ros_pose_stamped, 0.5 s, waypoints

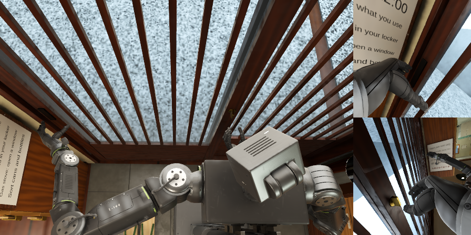R 297 -10 977, 83 10 55, -5 99 -11, 26, tips 12 20 105, 18 59 105, 3 59 105, -10 59 102, -23 60 92. L 315 690 958, 90 -2 -43, -6 -100 -7, 81, tips 13 10 103, 18 -89 104, 3 -90 105, -11 -90 102, -24 -88 86. Camera -33 212 1982, 35 0 -94, 1 -100 0
right_pose: {position: {x: 0.2972, y: -0.0099, z: 0.9768}, orientation: {x: -0.061, y: 0.471, z: -0.005, w: 0.880}}
right_gripper: {position: 0.0262}
right_thumb: {thumb_x: 0.0121, thumb_y: 0.0200, thumb_z: 0.1047}
right_index: {index_x: 0.0176, index_y: 0.0588, index_z: 0.1054}
right_middle: {middle_x: 0.0034, middle_y: 0.0588, middle_z: 0.1054}
right_ring: {ring_x: -0.0105, ring_y: 0.0588, ring_z: 0.1023}
right_little: {little_x: -0.0229, little_y: 0.0605, little_z: 0.0919}
left_pose: {position: {x: 0.3148, y: 0.6905, z: 0.9582}, orientation: {x: -0.844, y: 0.042, z: -0.534, w: 0.014}}
left_gripper: {position: 0.0806}
left_thumb: {thumb_x: 0.0126, thumb_y: 0.0104, thumb_z: 0.1033}
left_index: {index_x: 0.0177, index_y: -0.0891, index_z: 0.1042}
left_middle: {middle_x: 0.0034, middle_y: -0.0896, middle_z: 0.1052}
left_ring: {ring_x: -0.0105, ring_y: -0.0901, ring_z: 0.1021}
left_little: {little_x: -0.0236, little_y: -0.0879, little_z: 0.0857}

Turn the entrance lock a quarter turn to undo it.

right_pose: {position: {x: 0.2972, y: 0.0074, z: 0.9840}, orientation: {x: 0.000, y: 0.573, z: -0.002, w: 0.819}}
right_gripper: {position: 0.0260}
right_thumb: {thumb_x: 0.0121, thumb_y: 0.0198, thumb_z: 0.1047}
right_index: {index_x: 0.0176, index_y: 0.0590, index_z: 0.1054}
right_middle: {middle_x: 0.0034, middle_y: 0.0586, middle_z: 0.1056}
right_ring: {ring_x: -0.0105, ring_y: 0.0587, ring_z: 0.1023}
right_little: {little_x: -0.0229, little_y: 0.0603, little_z: 0.0920}
left_pose: {position: {x: 0.3174, y: 0.6984, z: 0.9412}, orientation: {x: -0.829, y: -0.012, z: -0.558, w: 0.022}}
